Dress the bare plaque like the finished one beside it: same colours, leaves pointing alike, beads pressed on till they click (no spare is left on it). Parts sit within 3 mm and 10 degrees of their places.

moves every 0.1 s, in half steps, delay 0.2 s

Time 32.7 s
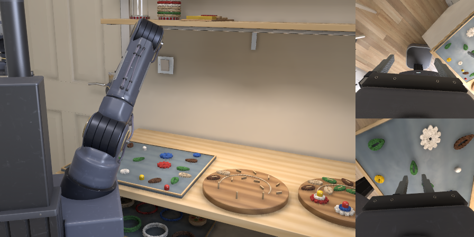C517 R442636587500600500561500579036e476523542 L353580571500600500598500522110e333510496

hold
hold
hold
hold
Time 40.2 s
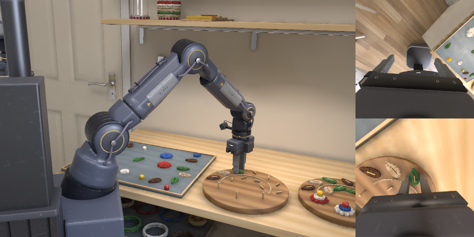C517 R560644553500600500571500570026e509535521 L353580570500600500598500522110e333510496

R483452509500494500500
R458440530500484500500
R433450548500474500507
R417472561500466500500
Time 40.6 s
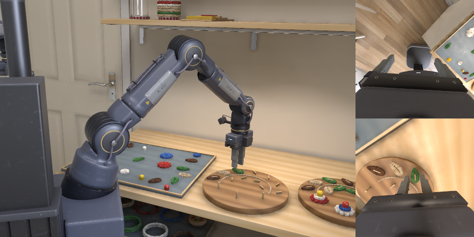C517 R556635556500600500567500574029e505529520 L353580570500600500598500522110e333510496

R408488567500464500500
R405496570500462500500
R406500567500462500500
R408502567500464502500
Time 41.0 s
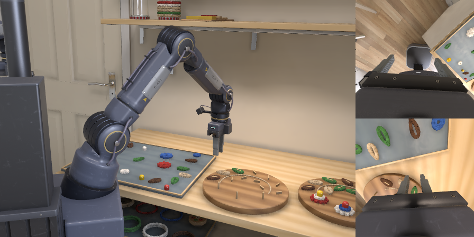C517 R537632571500600499545500589036e498525522 L353580571500600500598500522110e333510496

R421510557500470502500
R440522541500478500500
R464528525502486500500
R486526511
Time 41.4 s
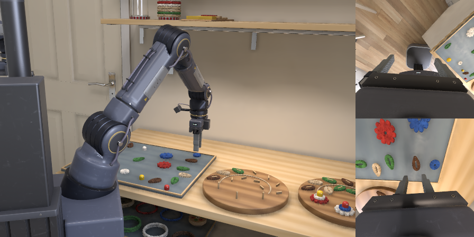C517 R521634582500600499526501597036e497525526 L353580571500600500598500522110e333510496

R496516499
R499506496
hold
hold
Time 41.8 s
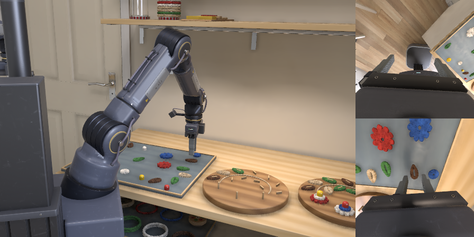C517 R518639584500600500522500598036e497528529 L353580570500600500598500522110e333510496

hold
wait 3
R498516498
R497534496500498500500
R497538496
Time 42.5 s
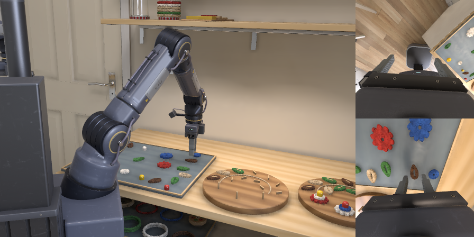C517 R518639584500600500522500598036e497528530 L353580570500600500598500522110e333510496

R500528498
R500516498
R500506498500500500486
hold
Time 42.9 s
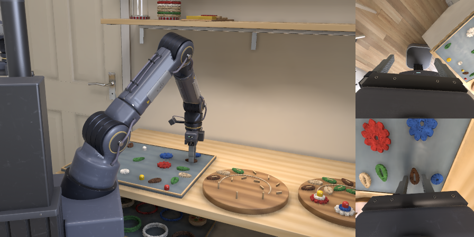C517 R518647584500600500521500598036e500532533 L353580571500600500598500522110e333510496

hold
hold
hold
hold
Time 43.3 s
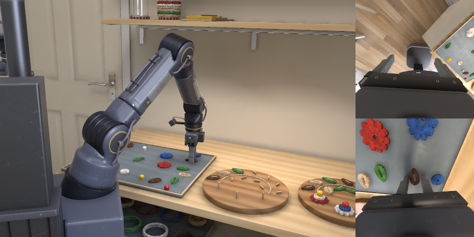C517 R518647584500600500521500598027e500532533 L353580570500600500598500522110e333510496

hold
R498498498500500500494
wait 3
R500478498
R505456495500504498500
R525434481500514498500
R549426465500528500500
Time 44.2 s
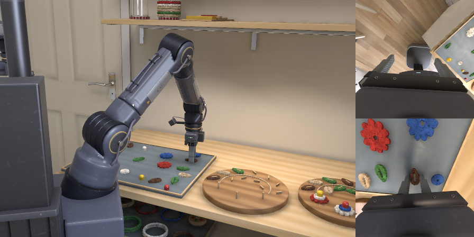C517 R518645584500600500521500598026e499530531 L353580571500600500598500522110e333510496

R575446450500544502500
R597470438500554500500
R606490433500558500500
R604496433500560500500
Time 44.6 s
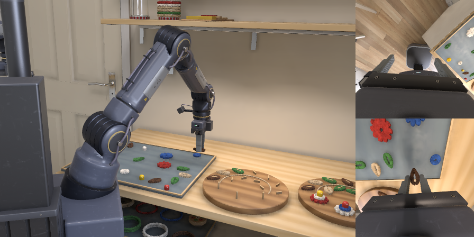C517 R531632576500600500545501589026e498525524 L353580570500600500598500522110e333510496

R604498433500560500500
R604500433500558498500
R600504434500556498500
R594510437500554498500
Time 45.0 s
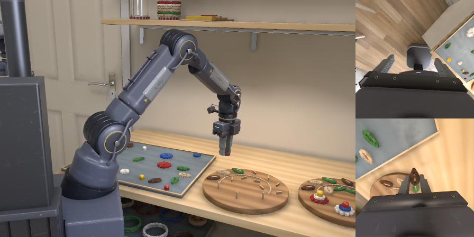C517 R554632562499600500579501561026e504530522 L353580570500600500598500522110e333510496

R571524453500540498500
R547536467500528498500
R522534484
R505526493502504500500
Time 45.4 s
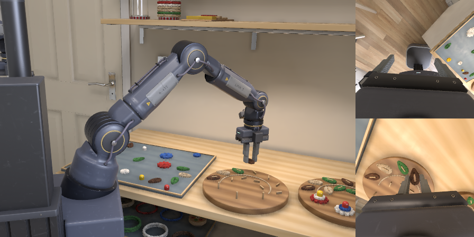C517 R571635552499600500595501532026e510536522 L353580570500600500598500522110e332510496

R498512498
hold
hold
hold
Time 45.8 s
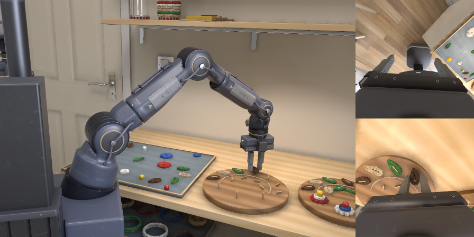C517 R574641550500600500596500526026e513540523 L353580571500600500598500522110e332510496

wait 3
R500500498500502500500
R500504498
R498506498
R498508498
R498508498
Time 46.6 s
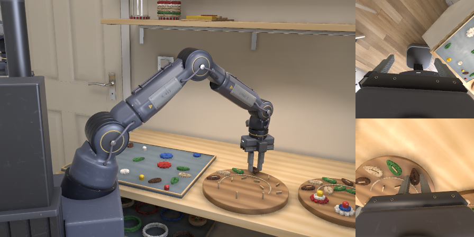C517 R574642550500600500597500526026e514541523 L353580570500600500598500522110e333510496

R500506498
R500506498
R498504498
R498502498
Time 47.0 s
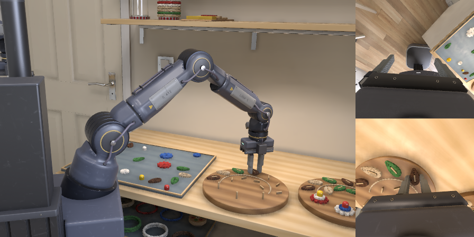C517 R574644550499600500597500526026e514542523 L353580570500600500598500522110e333510496

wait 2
R500500498500500500510
R500500498500500500503
R498488498
R498468498
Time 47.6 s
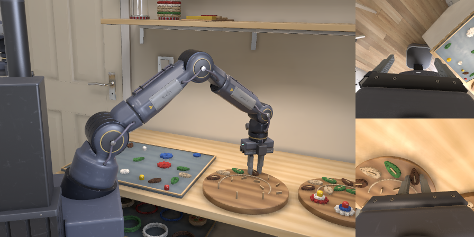C517 R574644550499600500597500526026e514542523 L353580570500600500598500522110e333510496

R476450502500502498500
R441440508500506498500
R407448516500510500507
R390472519500512502500
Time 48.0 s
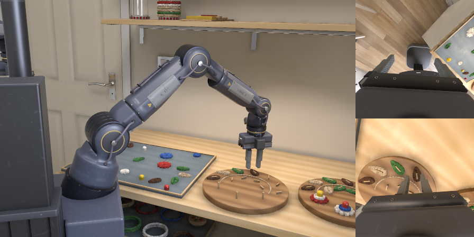C517 R570637551500600500597500525029e512538523 L353580571500600500598500522110e333510496

R380490521500512500500
R378496519500514500500
R372498520500514502500
R376498522500512502500
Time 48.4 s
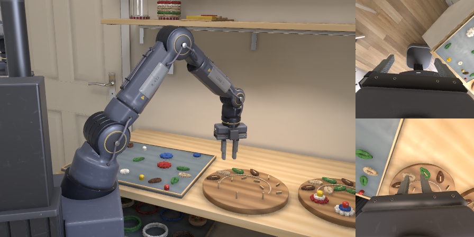C517 R547632555501600500599499516033e499524520 L353580571500600500598500522110e333510496

R374498522500512500500
R376498522500514500500
R376498522500514502500
R374498522500514502500
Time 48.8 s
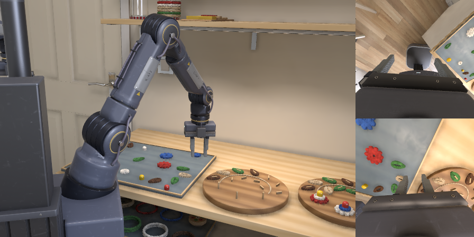C517 R516632560501600500600499505036e486516516 L353580570500600500598500522110e333510496

R374498522500514500500
R378498519500514500500
R376498522500514502500
R376500522500514502500
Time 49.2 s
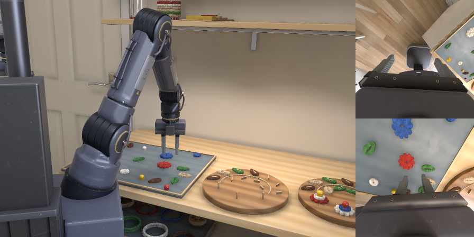C517 R489632565501600500600499495036e482513515 L353580570500600500598500522110e333510496

R376500522500514502500e495506531
R378498521500514502500e493510540
R378498521500514500500
R378500521500514500500
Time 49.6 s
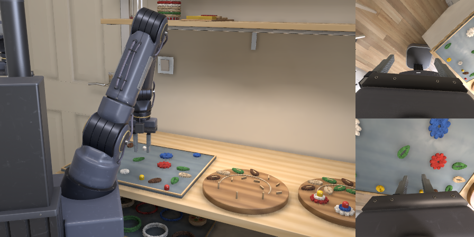C517 R466632570500600500599500486036e480514519 L353580570500600500598500522110e333510496

R374500522500514502500
R376498522500516502500
R376500520500514502500
R380502521500514502500
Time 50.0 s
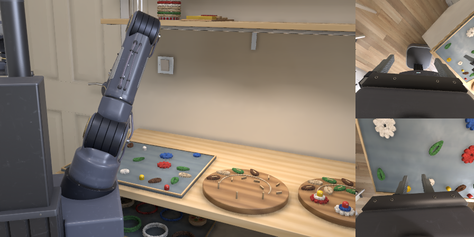C517 R436632575500600500597500475036e471517534 L353580571500600500598500522110e333510496

R396510518500512500500
R419522514500508500500
R452528506502506502500
R480526501
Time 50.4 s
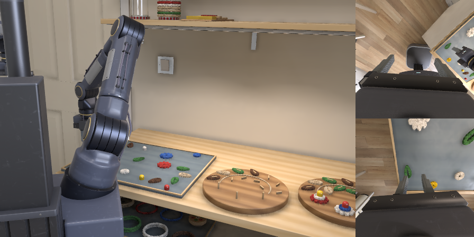C517 R415633579501600499595499467036e461520543 L353580571500600500598500522110e333510496

R498518498
hold
hold
hold
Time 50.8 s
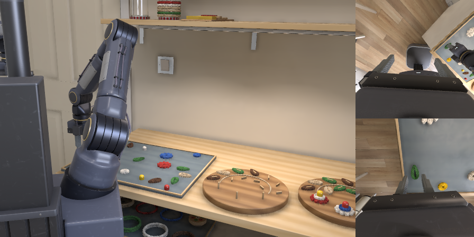C517 R410639579500600500594500465036e455523549 L353580570500600500598500522110e332510496

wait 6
R502500500
hold
hold
hold
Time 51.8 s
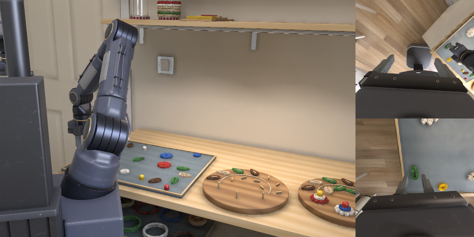C517 R411639579500600500594500466036e455523549 L353580570500600500598500522110e332510496

R500518498
R499536496500502500500
R499538496
R500528498500500500500
R500516498
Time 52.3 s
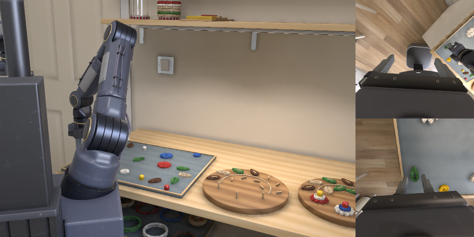C517 R411644579500600500594500465036e452525552 L353580570500600500598500522110e332510496

R500508500500500500486
hold
hold
hold
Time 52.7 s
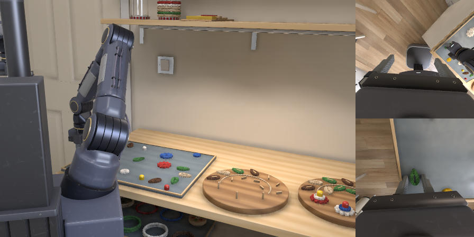C517 R411647579500600500594500465036e451527554 L353580570500600500598500522110e332510496

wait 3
R500498498500500500494
hold
hold
R502478498
R508456497e528482477
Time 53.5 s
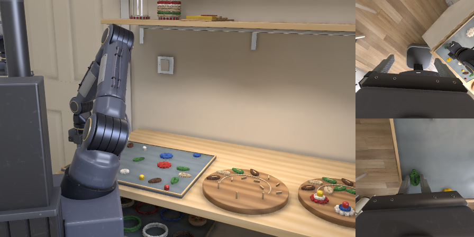C517 R411647579500600500594500465026e451526554 L353580570500600500598500522110e333510496

R533434490
R562428485
R592448478500498500500
R615474472
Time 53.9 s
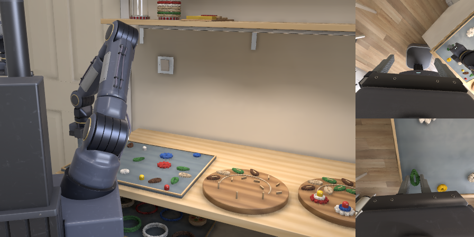C517 R415637578500600500594500465026e461520544 L353580570500600500598500522110e332510496

R622492468500498500500
R623498470500496500500
R623500470
R625500470500498498500
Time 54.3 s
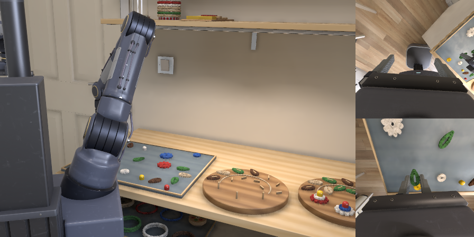C517 R437632574499600500594501466026e472516532 L353580570500600500598500522110e333510496

R622498468500498498500
R626498468
R625498470500496498500
R623500470
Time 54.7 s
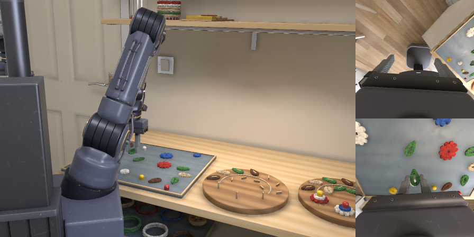C517 R463632568499600500595501468026e479513519 L353580570500600500598500522110e333510496

R621500471
R623498470500498500500
R625498470500496500500
R623498470
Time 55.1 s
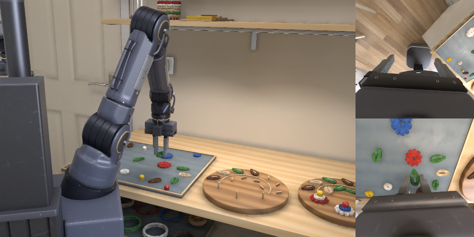C517 R490632562500600500595500469026e481513513 L353580570500600500598500522110e333510496

R623498470500496498500
R624498468500496498500
R623500470
R625498470500496498500
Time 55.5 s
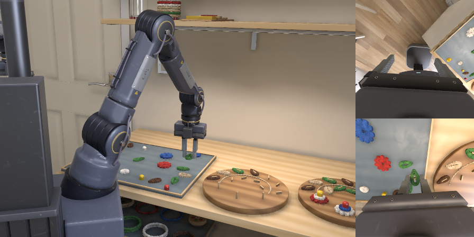C517 R517632556499600500596501471026e485515514 L353580570500600500598500522110e333510496

R624498468e551536515
R620498469
R622498468502498500500
R623500470502496500500
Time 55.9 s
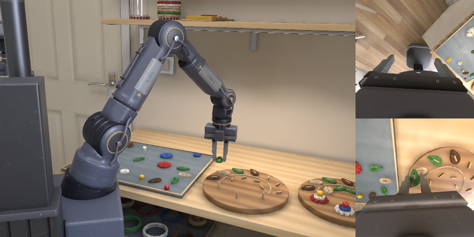C517 R544632550500600499596500474026e494521519 L353580571500600500598500522110e333510496

R621504471
R613508472500498498500
R588522479
R560534485
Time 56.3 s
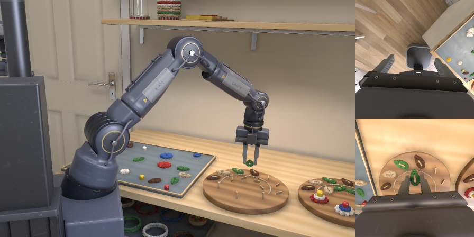C517 R574633543499600500597501475026e511537522 L353580571500600500598500522110e333510496

R529534493
R508526497
hold
R498504498
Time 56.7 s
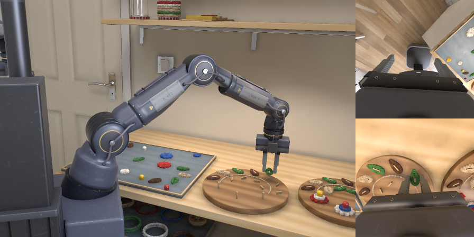C517 R585639540499600500597501476026e517545522 L353580571500600500598500522110e332510496

hold
R498498498500498500500
hold
hold
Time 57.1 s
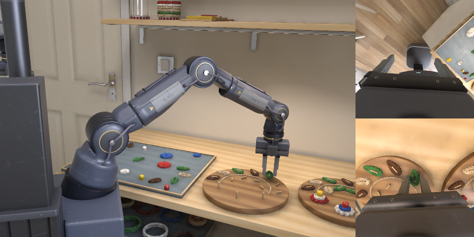C517 R585641540500600500597500476026e518546522 L353580570500600500598500522110e332510496

hold
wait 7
R498498498500502500500
R498500498
R498504498500502500500
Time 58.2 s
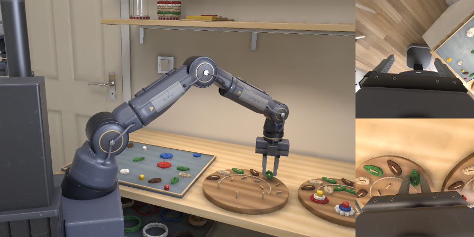C517 R585641540500600500597500476026e518546522 L353580570500600500598500522110e333510496

R498506498
R498506498
R498506498
R498508498
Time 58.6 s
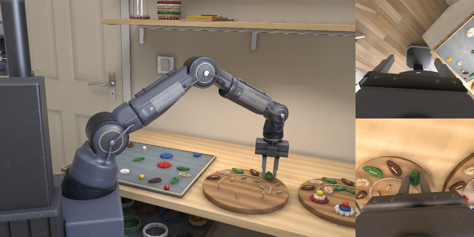C517 R585642540500600500597500475026e518547522 L353580570500600500598500522110e333510496

R500508498
R500504498
R500500498
hold
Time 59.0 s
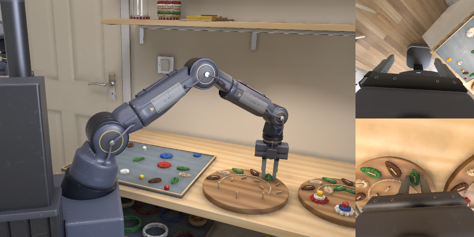C517 R585644540500600500597500475026e518548523 L353580570500600500598500522110e333510496

hold
R498498498500500500510
R498498498500500500503
R498488498
R498470498
R480452500502514500500
R448440505502534500500
R418446508500554500507
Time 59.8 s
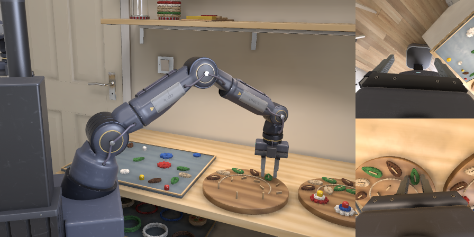C517 R585641541500600499597500475029e518546522 L353580571500600500598500522110e333510496

R398470512500568500500
R387490514500574500500
R386496512500574500500
R382496512500576502500
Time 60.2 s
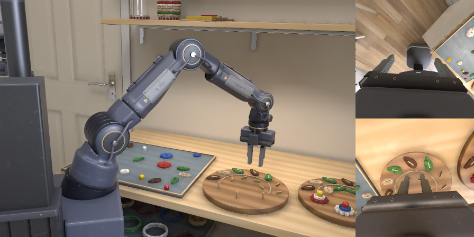C517 R566632543500600500578500437029e502528522 L353580570500600500598500522110e333510496

R386498512500576502500
R385500514498578502500
R384498512498576500500
R386500512500576500500
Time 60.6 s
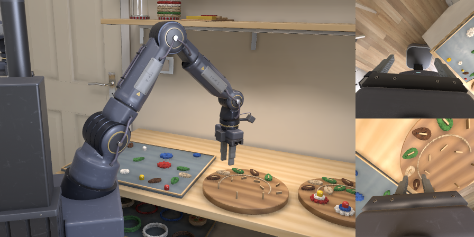C517 R541632546500600500532500405036e489518520 L353580571500600500598500522110e333510496

R392502511502572500500
R406510510500564502500
R430522508500548502500
R454528504500532502500
